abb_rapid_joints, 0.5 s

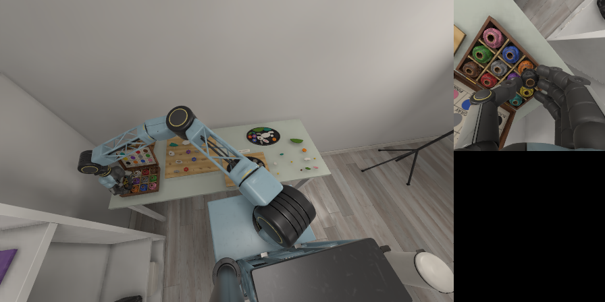R joints -29 86 72 73 -79 74 -31, 447 719 112, -2 -1 -100, -64 77 1, 30, tips 0 -26 176, 30 22 178, 0 27 179, -30 22 178. Torso joints 709. Base. Head -12 57. Camera 8 190 987, 53 -11 -84, -20 -98 0
MoveAbsJ [-28.5,85.8,71.5,72.6,-79.2,73.9,-30.9], vmax, fine, tool0;
g_MoveTo 29.5;
Set_thumb [0.0,-25.7,175.5];
Set_index [30.3,22.0,177.7];
Set_middle [0.0,27.1,178.6];
Set_ring [-30.3,21.8,177.9];
Set_torso [709.2];
Set_base [0.0,0.0,0.0];
Set_head [-11.7,57.2];

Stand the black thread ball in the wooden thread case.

MoveAbsJ [-34.4,88.7,70.6,62.4,-79.3,73.3,-34.8], vmax, fine, tool0;
g_MoveTo 15.0;
Set_thumb [0.0,-21.3,174.3];
Set_index [30.3,21.9,177.7];
Set_middle [0.0,21.1,177.3];
Set_ring [-30.3,21.7,177.9];
